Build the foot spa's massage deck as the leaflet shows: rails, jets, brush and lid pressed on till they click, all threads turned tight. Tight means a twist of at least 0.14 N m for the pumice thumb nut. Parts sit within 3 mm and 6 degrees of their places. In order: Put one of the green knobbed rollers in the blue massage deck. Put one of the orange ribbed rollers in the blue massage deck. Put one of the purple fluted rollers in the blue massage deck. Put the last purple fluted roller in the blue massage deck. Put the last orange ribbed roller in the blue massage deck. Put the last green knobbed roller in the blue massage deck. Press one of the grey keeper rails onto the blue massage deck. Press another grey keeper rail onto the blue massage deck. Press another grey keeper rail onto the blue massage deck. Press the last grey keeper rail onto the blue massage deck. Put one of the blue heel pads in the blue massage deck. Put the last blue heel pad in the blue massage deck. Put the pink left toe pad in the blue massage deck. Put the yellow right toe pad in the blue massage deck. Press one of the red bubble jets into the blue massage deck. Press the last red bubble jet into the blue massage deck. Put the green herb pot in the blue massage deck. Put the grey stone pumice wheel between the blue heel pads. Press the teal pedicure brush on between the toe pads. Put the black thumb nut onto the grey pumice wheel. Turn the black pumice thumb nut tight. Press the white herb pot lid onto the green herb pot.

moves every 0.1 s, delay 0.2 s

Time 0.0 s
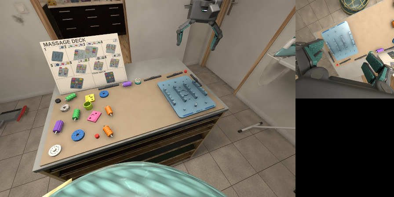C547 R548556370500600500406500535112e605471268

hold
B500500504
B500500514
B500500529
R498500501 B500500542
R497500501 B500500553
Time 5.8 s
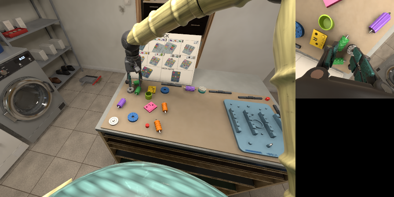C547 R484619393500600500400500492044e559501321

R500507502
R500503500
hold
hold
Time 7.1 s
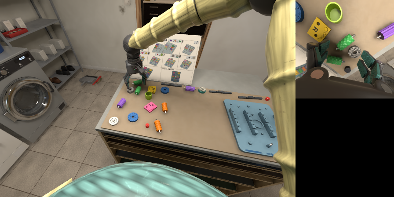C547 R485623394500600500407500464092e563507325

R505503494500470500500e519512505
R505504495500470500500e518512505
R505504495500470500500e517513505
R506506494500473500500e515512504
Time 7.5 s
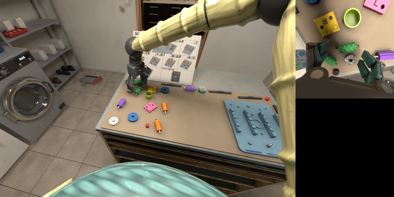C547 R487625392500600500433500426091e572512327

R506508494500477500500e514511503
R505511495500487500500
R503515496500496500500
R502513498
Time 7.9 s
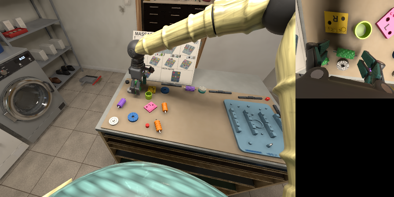C547 R490628389500600500471500404091e580518329

R501507499
R500502500
hold
R499500500
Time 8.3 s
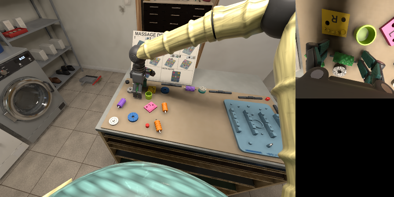C547 R491633388500600500473500404092e580519330

hold
hold
R500500500500500500476
hold
hold
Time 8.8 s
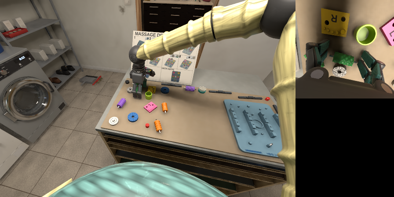C547 R491633388500600500472500404092e579519330

hold
R500499499
R500498496500500500492
R499496492
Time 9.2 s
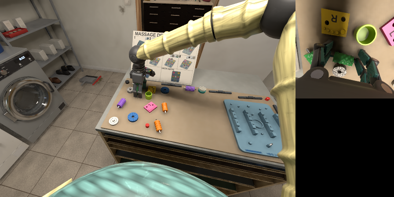C547 R491633388500600500473500404074e579519330

R498496486
R498498481e503494496
R498500479e504494496
R498500480
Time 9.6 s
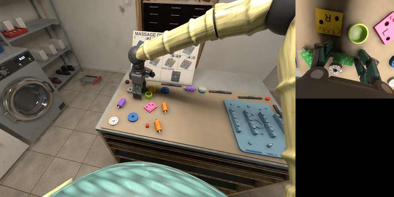C547 R490632384500600500472500404074e580517328

R499502485
R499503492
R500503497
hold
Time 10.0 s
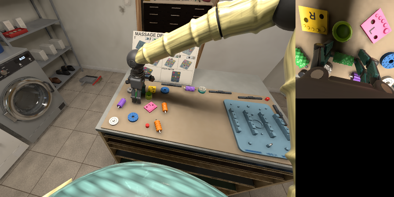C547 R490632376500600500472500404074e581514327

hold
hold
R500500500500500500510
R500500500500500500508
hold
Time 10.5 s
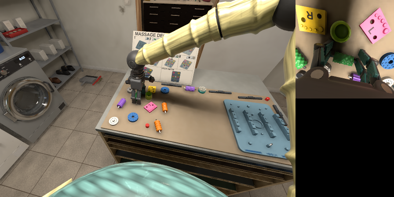C547 R490633376500600500472500404075e581514327

hold
R499497500
R499491500
R500485500500497500500
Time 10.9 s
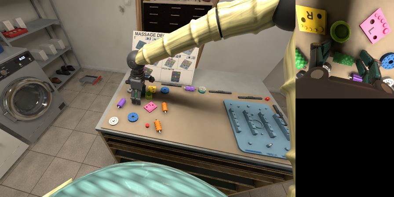C547 R490633376500600500472500404082e581514327

R499481499500493500500
R498484499500486500500e508501499
R498491499500476500500e511510503
R499496500500470500500e511514505
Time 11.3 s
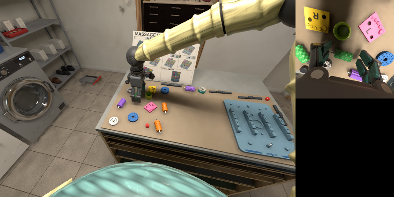C547 R489627376500600500477500403082e582512325

R499497499500469500500e510514506
R499498499500468499500
R498498499500468499500e508514505
R498498499500468500500
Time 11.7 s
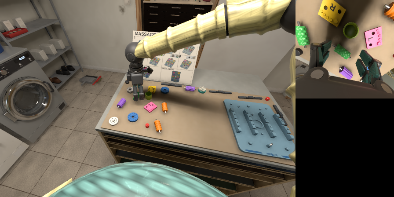C547 R489624375500600500519500402082e586517327

R498498499500468500500
R498498498500469500500e507513505
R497498498500469500500
R498500499500471500500e506513505
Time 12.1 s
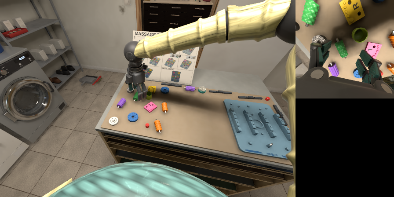C547 R488623375500600500568500427082e590524329

R498499499500475500500
R497499498500480500500
R496499498500484500500
R496500498500489500500e499507503
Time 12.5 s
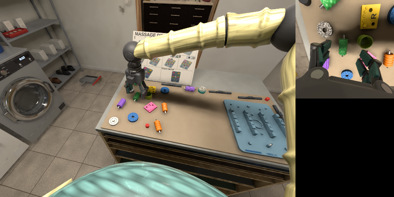C547 R487623374500600500590500457082e592528331

R496503498
R497504498
hold
hold
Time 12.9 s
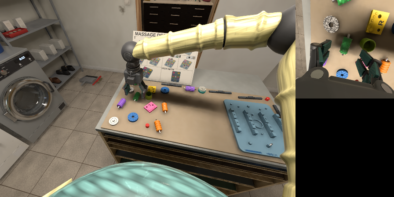C547 R485623373500600500596500473082e591530332

hold
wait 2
R499500500500500500460
R500500500500500500460
R500500500500500500460
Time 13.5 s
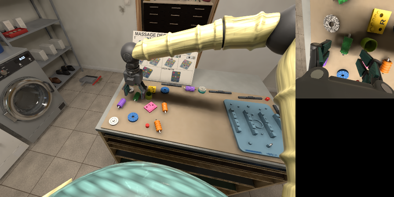C547 R485624373500600500596500473082e592530332

R500500500500500500472
hold
hold
R501500501
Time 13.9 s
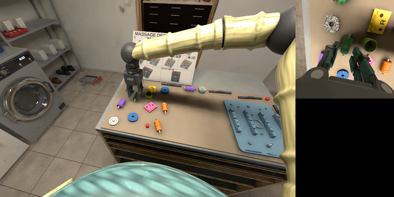C547 R485624373500600500596500473041e591530332

R502501504
R503505506500501500500
R504511507
R504514505
R502513503
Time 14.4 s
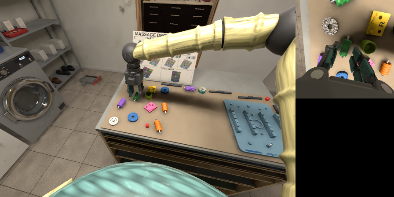C547 R486625375500600500596500472041e592531332

R500509501
R499506500e500505502
R500504500e501504501
Re501501500
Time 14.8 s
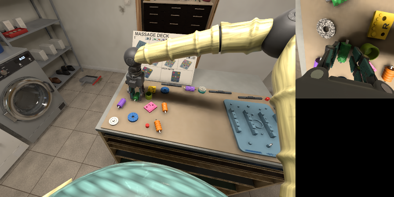C547 R487631377500600500596500472041e592534334

hold
hold
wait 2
R500500499500500500478
hold
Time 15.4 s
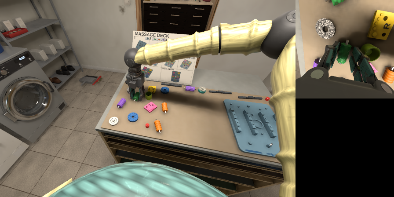C547 R487631377500600500596500472041e592534334

hold
hold
hold
hold
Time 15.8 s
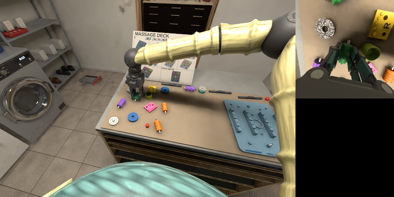C547 R487631376500600500596500472028e592534334

R499496500
R499491500
R502482499
R506471498e509487492
R518468492500502500500e521484486
R537474484500506500500e536483478
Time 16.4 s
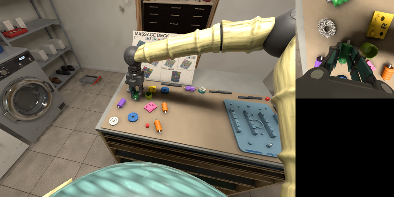C547 R487627376500600500596500472028e592531332

R551483479500511500500e547483471
R556491476499517500500e549486468
R557497476499520499500e548487466
R558499476499522499500e547489463
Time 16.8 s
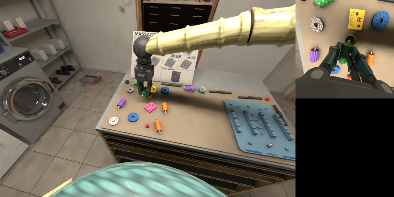C547 R501616370500600501593501463028e606524323

R559498475499522500500e546490460
R559498475499522500500e545492458
R559499476500522499500e544494455
R558499476500523499500e542497453
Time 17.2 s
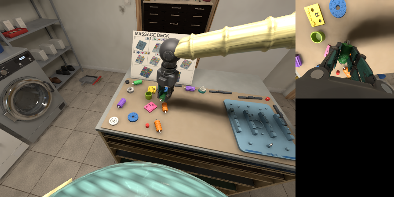C547 R530615358499600500574501433028e633518302

R558499475499523499500e540499451
R558498475499522499500e538501449
R558499476499522500500e537504446
R558499476499522500500e535507444
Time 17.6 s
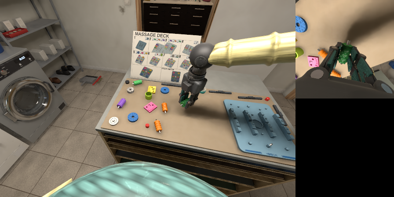C547 R552614349500600501551501414028e647518286

R558499475499522499500e533511443
R559498475499522499500e531514441
R558498475500522499500e528516439
R557499476500522499500e524520441
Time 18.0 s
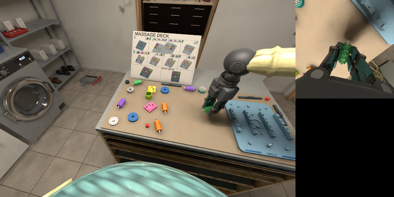C547 R577614338499600500520500402028e663522261

R553500478499518499500e520522447
R546501481499512499500e516523455
R537504484499507499500e512521464
R528507488e508518474
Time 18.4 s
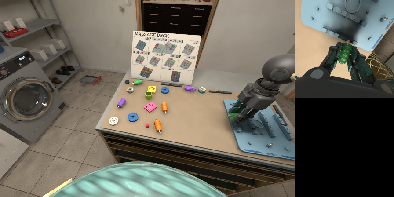C547 R601613327499600501490500401028e674531234

R518509493
R508509497
R502506500500501499500
R499503500
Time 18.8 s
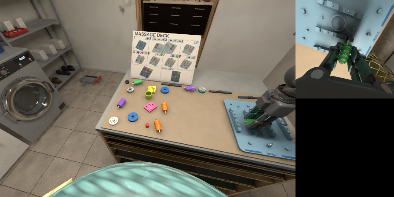C547 R614616322499600500484500401028e678539222

hold
R499500500
hold
R499499501
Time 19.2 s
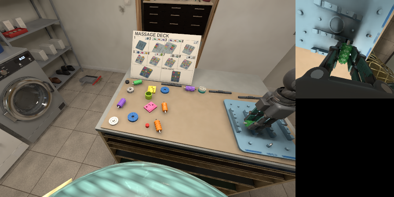C547 R615618321500600500483500401028e679539222

hold
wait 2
R499500501
R497501502
R496502502500501500500
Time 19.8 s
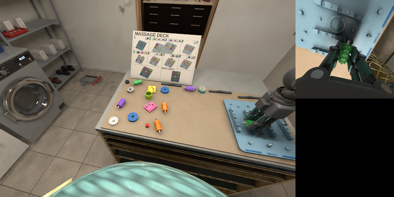C547 R614618322500600500483500401028e679539222

R497504501
R499505500
R500505500
R499505500
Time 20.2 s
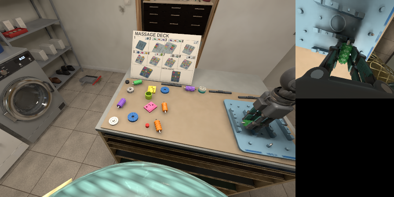C547 R613619322500600500482500402028e678538224

R499505500
R499505500
R500505500
R500505500
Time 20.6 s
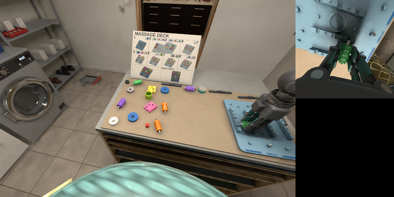C547 R613621322500600500482500402028e678539224

R500505500
R499505500
R499505500
R499505500
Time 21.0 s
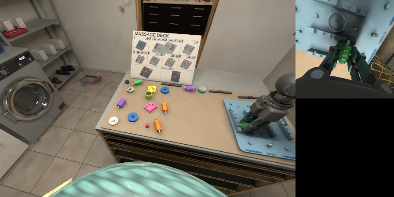C547 R613624322500600500482500402028e679540225

R500505500
R500504500
hold
hold
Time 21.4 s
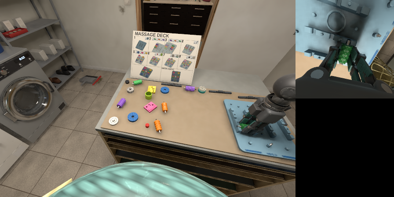C547 R613626322500600500482500402028e679540226

hold
hold
R499500500500500500510
R499500500500500500505
R499499500
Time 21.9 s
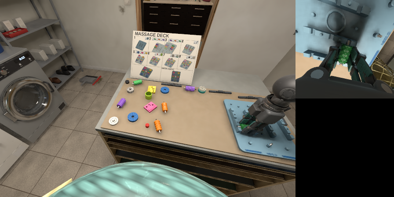C547 R613627322500600500482500402028e679540226

R500495500
R500489500e500500498
R496478500e499495497
R489469501e496488501
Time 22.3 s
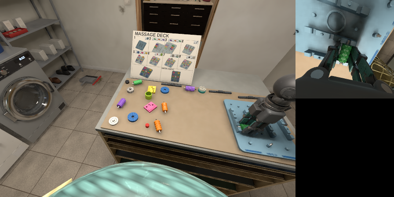C547 R613625322500600500482500402033e679540225

R471472503500505500500e491477515
R451481505500512500500e484468533
R440491506499519500500e479463545
R437499505500524500500e474463550
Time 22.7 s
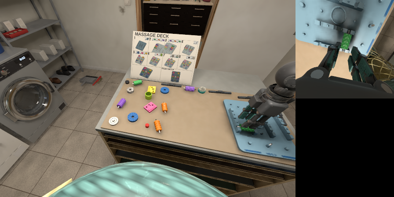C547 R601614323500600500473500404033e675531232

R436503505500526501500e469464553
R436504505500527501500e464466554
R435503506500527501500e459466554
R434503506500527502500e454467553
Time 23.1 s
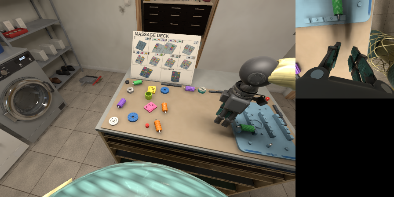C547 R578614326501600500444500417033e665518249

R435503505500527502500e449469550
R436504505500527501500e445471547
R437504505501527501500e442474543
R438504505501526501500e440476538
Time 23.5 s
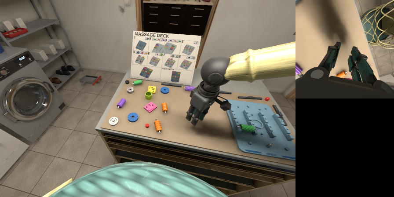C547 R550615328501600499415500447033e644503273

R443504505500521502500e444481533
R451505504500516502500e451487527
R462507503500510501500e462494522
R472510502e473501519
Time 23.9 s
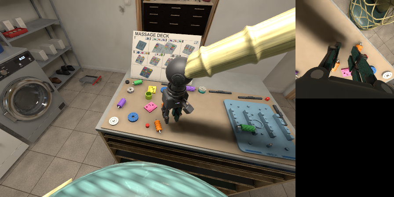C547 R525617330501600500402501479033e618492290

R483511502
R494510501
R500506500
hold
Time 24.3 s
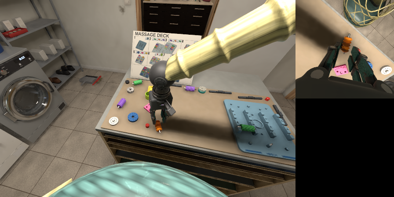C547 R514621331501600500401501485033e604491299

hold
hold
hold
R500502497500499500508
R500506494500498500500
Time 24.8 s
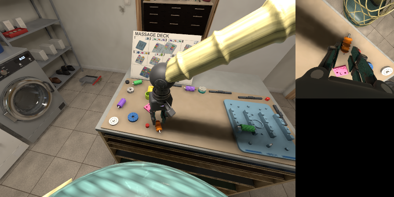C547 R514622331500600500401500485033e604491299

R500511491500497500500
R501515491500497500500
R500516494e496505508
R499514497
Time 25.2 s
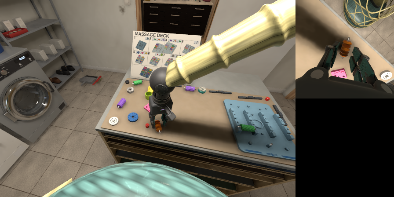C547 R514625328500600500402500482041e603491300

R500510500
R500505500
hold
hold
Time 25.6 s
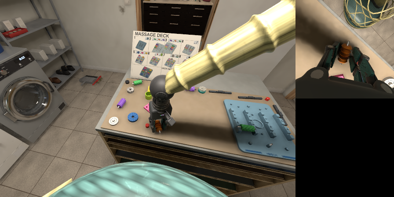C547 R514631327500600500402500481041e601493303

R499500501
hold
R500500500
hold
hold
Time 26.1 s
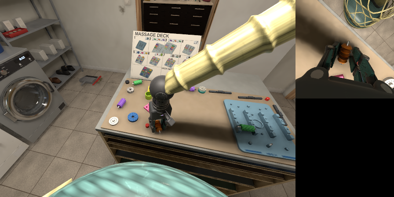C547 R514631327500600500402500481041e600493303

hold
R500500500500500500478
hold
hold
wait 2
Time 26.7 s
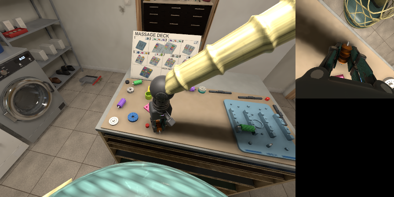C547 R514631327500600500402500481028e600493303

hold
R499497500
R499492500
R501484500
R504474500e517494484
R516471501500498500500e531497478
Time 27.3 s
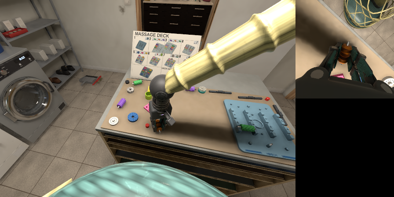C547 R514630327500600500402500481028e601492302

R535474502500494500500e545502471
R549482503500488500500e556510468
R556492503500482500500e559519468
R559498503500478499500e558525468
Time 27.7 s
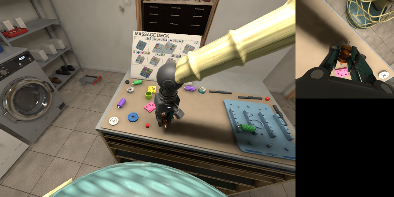C547 R522618328500600500403500477028e614491292

R559500503500477499500e555527466
R559500503500476499500e551528464
R559500503500476498500e546529462
R560500504500476498500e542529460
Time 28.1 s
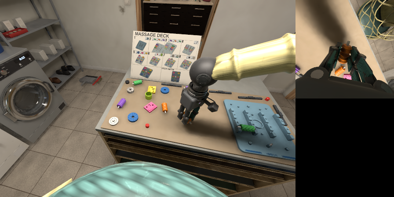C547 R547616329499600500414499448028e640502277

R560500504500476499500e538529459
R559500503500477499500e534529459
R558501503500476498500e529529461
R558501504500476498500e525528463
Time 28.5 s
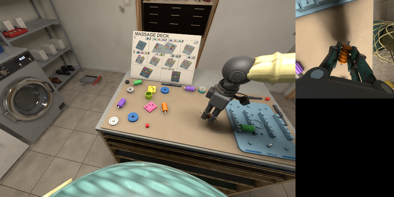C547 R573616331499600500439499421028e660515259

R556500504500478499500e521526465
R551501503500482499500e516522470
R544503503500487498500e513519476
R535506502500492498500
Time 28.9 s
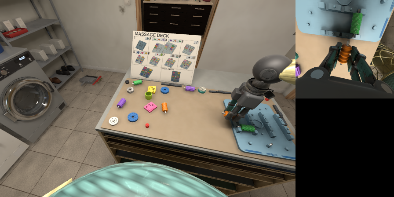C547 R598616332499600500469499405028e672528241

R525509502
R514510501
R506509501
R501506501
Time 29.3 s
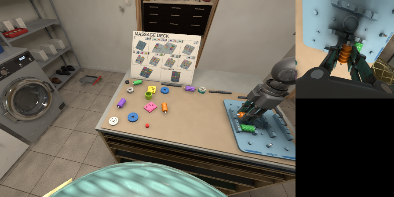C547 R614619333499600500482500402028e676535233

hold
R499500500
hold
hold
